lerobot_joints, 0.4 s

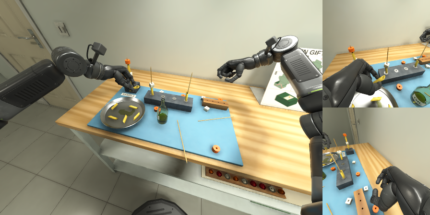R joints 95 55 -58 53 113 -86 -11, 594 -386 135, -20 51 -84, 93 38 1, 6, tips 18 32 107, 18 62 108, 6 44 74, -10 40 66, -21 39 60. L joints 96 41 -70 94 89 -56 46, 582 51 136, -12 -56 -82, -95 30 -7, 1, tips 15 -35 124, 16 -58 125, 7 -44 72, -9 -40 64, -21 -39 58. Torso joints 183. Base. Head -8 35. Camera 163 -13 408, 71 -11 -70, -14 -99 2
{"right_j1.pos": 95.4, "right_j2.pos": 55.2, "right_j3.pos": -58.3, "right_j4.pos": 52.7, "right_j5.pos": 112.5, "right_j6.pos": -86.4, "right_j7.pos": -10.9, "right_grip.pos": 6, "right_thumb_x.pos": 17.8, "right_thumb_y.pos": 32.1, "right_thumb_z.pos": 106.6, "right_index_x.pos": 18.2, "right_index_y.pos": 62.3, "right_index_z.pos": 108.2, "right_middle_x.pos": 5.9, "right_middle_y.pos": 43.7, "right_middle_z.pos": 74.0, "right_ring_x.pos": -9.7, "right_ring_y.pos": 40.2, "right_ring_z.pos": 66.2, "right_little_x.pos": -20.9, "right_little_y.pos": 38.9, "right_little_z.pos": 59.8, "left_j1.pos": 96.4, "left_j2.pos": 40.5, "left_j3.pos": -70.2, "left_j4.pos": 94.0, "left_j5.pos": 88.7, "left_j6.pos": -55.6, "left_j7.pos": 46.2, "left_grip.pos": 1, "left_thumb_x.pos": 15.2, "left_thumb_y.pos": -35.2, "left_thumb_z.pos": 124.1, "left_index_x.pos": 16.0, "left_index_y.pos": -58.5, "left_index_z.pos": 125.1, "left_middle_x.pos": 6.6, "left_middle_y.pos": -43.5, "left_middle_z.pos": 72.5, "left_ring_x.pos": -9.4, "left_ring_y.pos": -40.2, "left_ring_z.pos": 64.0, "left_little_x.pos": -21.1, "left_little_y.pos": -39.1, "left_little_z.pos": 58.1, "t1.pos": 183.1, "forward.pos": 0.0, "left.pos": 0.0, "turn_left.pos": 0.0, "pan.pos": -7.9, "tilt.pos": 35.0}

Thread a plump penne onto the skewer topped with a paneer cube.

{"right_j1.pos": 95.4, "right_j2.pos": 55.2, "right_j3.pos": -58.3, "right_j4.pos": 52.7, "right_j5.pos": 112.5, "right_j6.pos": -86.4, "right_j7.pos": -10.9, "right_grip.pos": 6, "right_thumb_x.pos": 17.8, "right_thumb_y.pos": 32.2, "right_thumb_z.pos": 106.6, "right_index_x.pos": 18.2, "right_index_y.pos": 62.1, "right_index_z.pos": 108.1, "right_middle_x.pos": 5.9, "right_middle_y.pos": 43.8, "right_middle_z.pos": 74.2, "right_ring_x.pos": -9.8, "right_ring_y.pos": 40.3, "right_ring_z.pos": 66.4, "right_little_x.pos": -20.7, "right_little_y.pos": 38.9, "right_little_z.pos": 59.8, "left_j1.pos": 92.0, "left_j2.pos": 39.4, "left_j3.pos": -64.8, "left_j4.pos": 91.6, "left_j5.pos": 93.4, "left_j6.pos": -47.6, "left_j7.pos": 51.9, "left_grip.pos": 0, "left_thumb_x.pos": 15.3, "left_thumb_y.pos": -36.9, "left_thumb_z.pos": 123.7, "left_index_x.pos": 16.0, "left_index_y.pos": -56.8, "left_index_z.pos": 124.7, "left_middle_x.pos": 6.5, "left_middle_y.pos": -43.4, "left_middle_z.pos": 72.3, "left_ring_x.pos": -9.5, "left_ring_y.pos": -40.3, "left_ring_z.pos": 63.8, "left_little_x.pos": -20.6, "left_little_y.pos": -39.1, "left_little_z.pos": 58.7, "t1.pos": 183.1, "forward.pos": 0.0, "left.pos": 0.0, "turn_left.pos": 0.0, "pan.pos": -7.9, "tilt.pos": 35.0}
